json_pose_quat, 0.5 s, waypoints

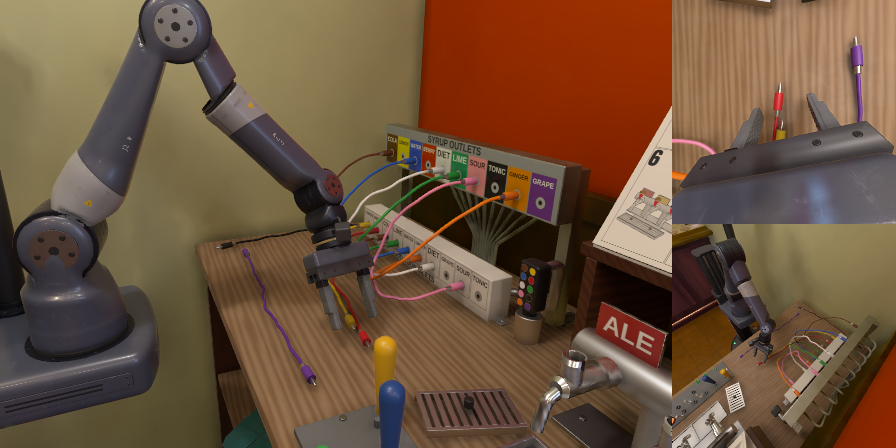R 485 -169 924, 8 -50 -86, -99 -17 1, 64. Base. Camera 164 -813 1335, 38 86 -32, 91 -41 0
{"arm": {"position": [0.485, -0.169, 0.924], "rotation": [0.173, 0.737, -0.622, 0.200], "gripper": 0.064}, "base": [0.000, 0.000, 0.000]}

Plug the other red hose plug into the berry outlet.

{"arm": {"position": [0.503, -0.174, 0.935], "rotation": [0.244, 0.630, -0.705, 0.215], "gripper": 0.025}}
